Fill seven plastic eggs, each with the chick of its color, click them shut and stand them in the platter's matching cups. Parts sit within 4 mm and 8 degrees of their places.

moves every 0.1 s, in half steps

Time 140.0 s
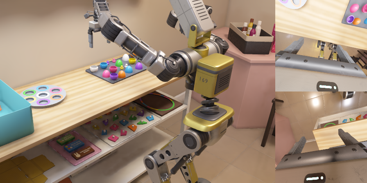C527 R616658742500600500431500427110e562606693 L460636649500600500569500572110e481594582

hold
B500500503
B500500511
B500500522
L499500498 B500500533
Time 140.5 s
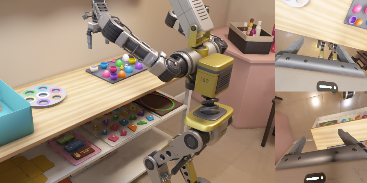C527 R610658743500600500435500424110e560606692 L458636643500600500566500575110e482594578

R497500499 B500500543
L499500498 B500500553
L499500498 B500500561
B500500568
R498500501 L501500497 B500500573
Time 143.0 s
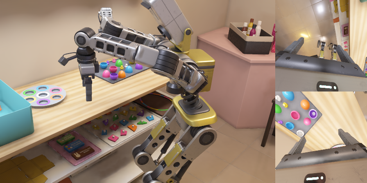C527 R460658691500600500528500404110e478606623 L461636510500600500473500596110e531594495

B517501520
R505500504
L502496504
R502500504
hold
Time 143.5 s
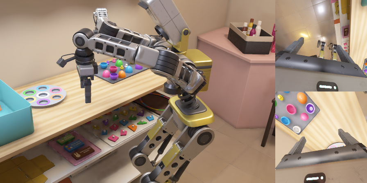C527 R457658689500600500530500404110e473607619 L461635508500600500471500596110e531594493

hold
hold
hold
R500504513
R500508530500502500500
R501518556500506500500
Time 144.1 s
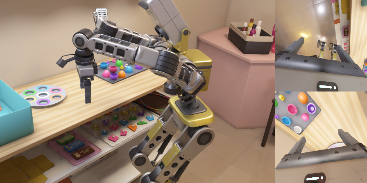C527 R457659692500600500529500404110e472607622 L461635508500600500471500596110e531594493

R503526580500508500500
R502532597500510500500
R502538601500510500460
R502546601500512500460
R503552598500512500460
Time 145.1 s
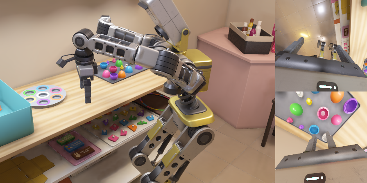C527 R459683743501600499508499400032e465620672 L461635508500600500471500596110e531594493

R500552598501512502500
R500550593503510501500
R501546586503508501500
R500536564501506502500
R500528538
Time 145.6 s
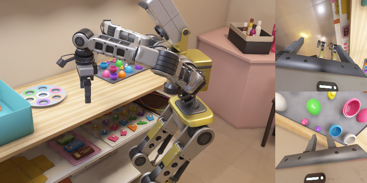C527 R459695766500600500500500400032e477631697 L461635508500600500471500596110e531594493

R498518517
R498512505
hold
hold
hold
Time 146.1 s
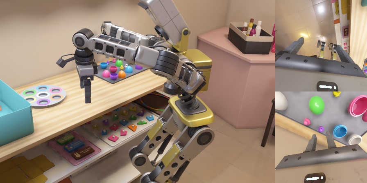C527 R459698768500600500500500400032e479633699 L461635508500600500471500596110e531594493

R500510500
R501524502
R501538502
R501544502
R500536500
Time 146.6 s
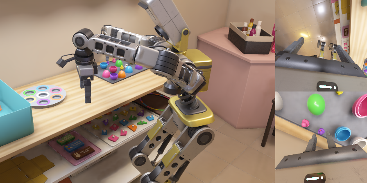C527 R459705768500600500500500400032e480637700 L461635508500600500471500596110e531594493

R500524500
hold
hold
R500500500
R500500500502500499481
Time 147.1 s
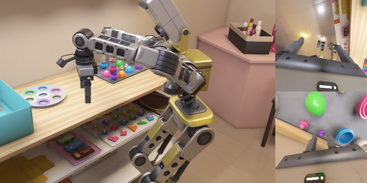C527 R459708768500600500500500400032e481639701 L461635508500600500471500596110e531594493

hold
R499500498500500500500
hold
R504492498
R507478496
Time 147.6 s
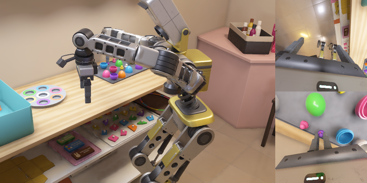C527 R460707768500600500500500400015e480638700 L461635508500600500471500596110e531594493

R519458492500496500500
R538436486500492500500
R558432478500490500500
R577444470499486498500
R588466466499484498500
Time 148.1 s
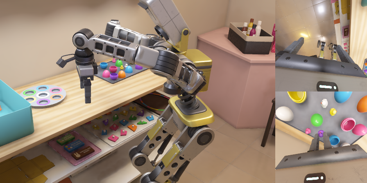C527 R474692762500600500509500400015e474627692 L461635508500600500471500596110e531594493

R594486463500482500500
R597498461500482500500
R598502463499482498500
R598502463499480498500
R597500461499480498500
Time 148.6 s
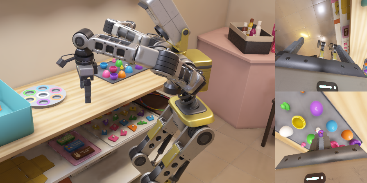C527 R500691752500600500526501403015e472621687 L461635508500600500471500596110e531594493

R597500461499482498500
R598502463499482498500
R598502463500480500500
R595502462500480500500
R590506465499482498500
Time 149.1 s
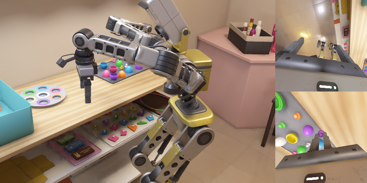C527 R523692743499600501541501409015e476618692 L461635508500600500471500596110e531594493

R585514468499484498500
R567516473500488500500
R545510482500492500500
R523506492
R508502498
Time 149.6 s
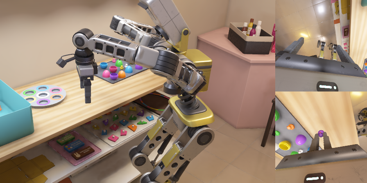C527 R539695737500600500549500413015e481619699 L461635508500600500471500596110e531594493

hold
hold
B500500503
B500500513
B500500528
R499500498 L501500497 B500500543
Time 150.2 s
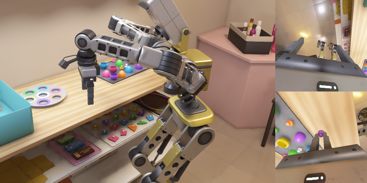C527 R533695736500600500552500415015e477619696 L465635504500600500467500594110e535594492

R497500499 B500500555
R497500499500498500500 L502500499 B500500564
L502500499 B500500570
B500500573
B500500573
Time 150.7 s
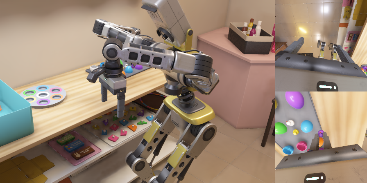C527 R502695725500600500572500430015e457619672 L491635483500600500446500584110e562594488

B500500569
B500500561
B500500551
B500500539
L498500501 B500500525
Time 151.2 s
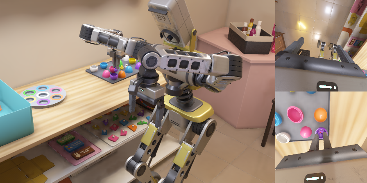C527 R477695709500600500585500447015e444619648 L518635470500600500429500571110e586594490

R501500502
R503500501 L496500502
hold
R500500500
R500500500500502500500
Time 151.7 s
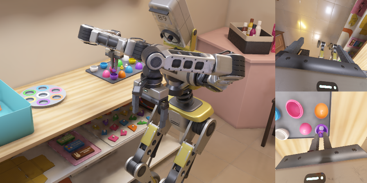C527 R475695707500600500586500449015e443619646 L519635470500600500428500569110e587594491

hold
hold
R499516498
R500532496
R500542496
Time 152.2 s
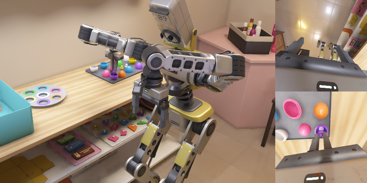C527 R475697707500600500585500448015e443620647 L520635470500600500428500569110e587594491

R499542498
R499534498
R500524500500500500503
R500512500
hold
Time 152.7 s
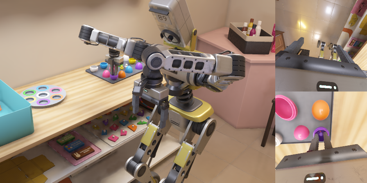C527 R475705707500600500585500448017e444621649 L520635470500600500428500569110e587594491

hold
R500504500500500500497
hold
hold
hold
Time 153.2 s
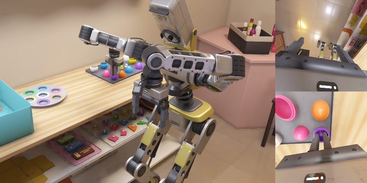C527 R475706707500600500585500448014e444621649 L520635470500600500428500569110e587594491

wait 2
R500498500
R500490500
R500482500
R500474500
R500470500
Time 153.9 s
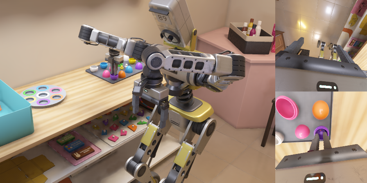C527 R475702707500600500585500448014e444620648 L520635470500600500428500569110e587594491

R500480500
hold
hold
R507488508499496498500
R516478521499492498540
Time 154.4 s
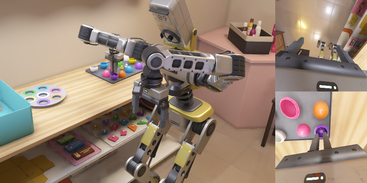C527 R476699707500600500586500449014e444620647 L519635470500600500428500569110e587594491

R530480538500484500540
R543490554500478500540
R552496567500474500521
R559500575500474500500
R562500580500474500500
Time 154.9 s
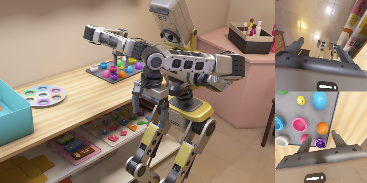C527 R486696720501600500593499464068e449624664 L520635470500600500428500569110e587594491

R562500580500472500500
R562500580501472502500
R563502579503474501500
R563500579502474499500
R561500579500474500500
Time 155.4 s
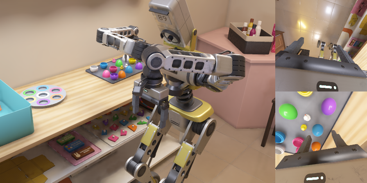C527 R504696744501600500600499491068e464634684 L520635470500600500428500569110e587594491

R555502572501474502500
R548504560503476501500
R533506544502482499500
R520510528500488500500
R509508513
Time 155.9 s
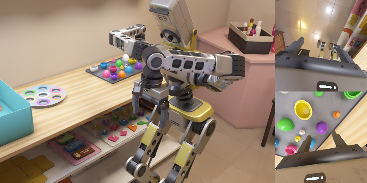C527 R515698758500600499599500511068e480640695 L520635470500600500428500569110e587594491

hold
hold
hold
R498514501
R498532501502500499500
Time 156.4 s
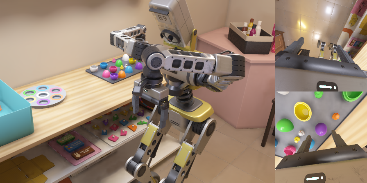C527 R515699758500600500599500511068e480640696 L520635470500600500428500569110e587594491

R499550498
R499560498
R500550500
R500530500
R500512500
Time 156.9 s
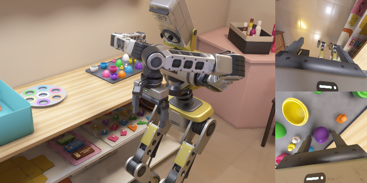C527 R515711758501600500599499511068e481643696 L520635470500600500428500569110e587594491

R500504500
hold
R500500500501500502478
hold
hold
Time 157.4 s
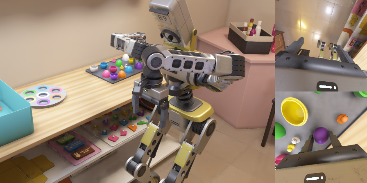C527 R515712758500600501599500511050e481644696 L520635470500600500428500569110e587594491

hold
R499498498
R497484495
R491464487
R478438471
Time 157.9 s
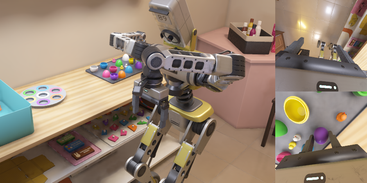C527 R515708757500600501599500511048e479642695 L520635470500600500428500569110e587594491

R468420454
R456422440
R449436427
R441460416
R438480411
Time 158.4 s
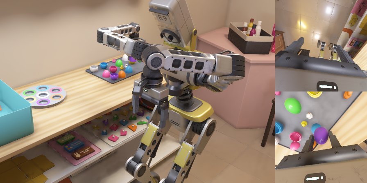C527 R504691743500600502599500511048e460632681 L520635470500600500428500569110e587594491

R434494408497500499500
R433500406
R433502406
R436500407e460470401
R440500414e467480402
